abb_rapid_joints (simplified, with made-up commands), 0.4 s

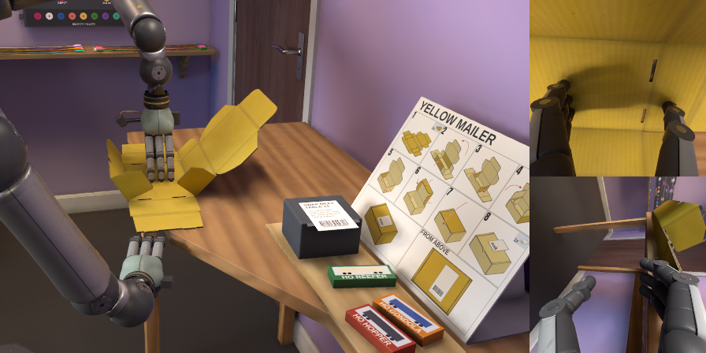R joints 58 74 -122 92 23 50 52, 407 -274 749, 27 93 -26, 8 25 96, 64, tips 0 -42 145, 23 40 147, 0 40 147, -23 40 147. L joints 105 15 -118 104 -63 8 83, 481 44 837, 1 -1 -100, 9 100 -1, 126, tips 0 77 144, 23 -75 147, 0 -74 146, -23 -74 147. Torso joints 675. Base. Camera 258 -1339 1386, 31 87 -38, 95 -32 5
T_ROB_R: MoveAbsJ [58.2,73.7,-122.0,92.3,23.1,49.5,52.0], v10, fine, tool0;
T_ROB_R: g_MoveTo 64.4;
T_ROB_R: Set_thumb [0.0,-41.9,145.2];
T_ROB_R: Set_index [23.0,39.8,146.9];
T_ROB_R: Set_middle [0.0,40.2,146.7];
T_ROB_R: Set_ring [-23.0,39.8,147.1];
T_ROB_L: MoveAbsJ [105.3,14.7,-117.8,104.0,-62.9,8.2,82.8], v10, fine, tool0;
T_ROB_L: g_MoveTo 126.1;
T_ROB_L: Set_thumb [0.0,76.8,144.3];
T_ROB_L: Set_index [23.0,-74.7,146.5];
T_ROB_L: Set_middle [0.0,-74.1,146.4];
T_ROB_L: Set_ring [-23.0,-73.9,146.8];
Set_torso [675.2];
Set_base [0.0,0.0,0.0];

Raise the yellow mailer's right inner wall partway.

T_ROB_R: MoveAbsJ [58.4,73.6,-121.9,93.2,22.5,48.6,51.7], v20, fine, tool0;
T_ROB_R: g_MoveTo 64.6;
T_ROB_R: Set_thumb [0.0,-41.7,145.4];
T_ROB_R: Set_index [23.0,40.1,146.9];
T_ROB_R: Set_ring [-23.0,40.0,147.1];
T_ROB_L: MoveAbsJ [104.2,14.3,-118.5,103.7,-62.5,7.9,82.6], v20, fine, tool0;
T_ROB_L: g_MoveTo 118.4;
T_ROB_L: Set_thumb [0.0,67.4,147.7];
T_ROB_L: Set_index [23.0,-69.2,147.4];
T_ROB_L: Set_middle [0.0,-70.5,148.2];
T_ROB_L: Set_ring [-23.0,-71.9,147.6];
Set_torso [674.3];
Set_base [0.1,0.0,0.0];
